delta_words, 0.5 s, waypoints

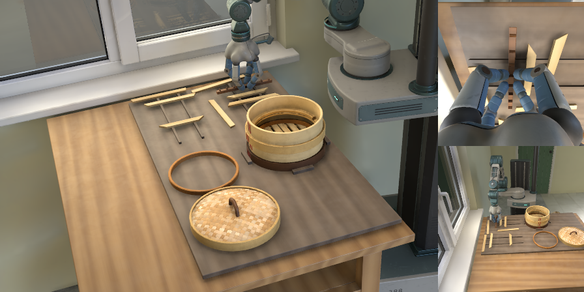R 1 999 1922, 0 100 0, -46 0 -89, 17, tips 0 -18 157, 20 0 157, 0 19 157, -19 0 156. Base. Camera 1045, -4 54 84, 100 8 0

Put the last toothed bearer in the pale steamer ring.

R right 19 up 95 near 66 close 15t500505497i492500496m500491496r508500496 B500500500
